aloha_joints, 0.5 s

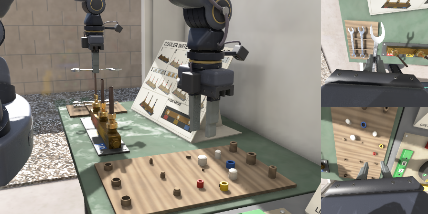R joints 9 35 5 93 -29 53 -2, 500 -267 919, 0 0 -100, 26 -97 0, 36. L joints 21 18 0 106 -24 51 -9, 400 375 948, -1 0 -100, -4 -100 0, 10. Torso joints 530. Base. Camera 195 -843 1131, 34 91 -26, 94 -35 1
[0.366, 0.321, -0.004, 1.849, -0.424, 0.892, -0.152, 0.09, 0.155, 0.617, 0.086, 1.629, -0.506, 0.926, -0.032, 0.33, 0.530, 0.000, 0.000, 0.000]

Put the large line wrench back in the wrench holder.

[0.429, 0.565, -0.072, 1.837, -0.472, 0.631, -0.121, 0.00, 0.155, 0.617, 0.086, 1.630, -0.506, 0.926, -0.032, 0.33, 0.530, 0.000, 0.000, 0.000]
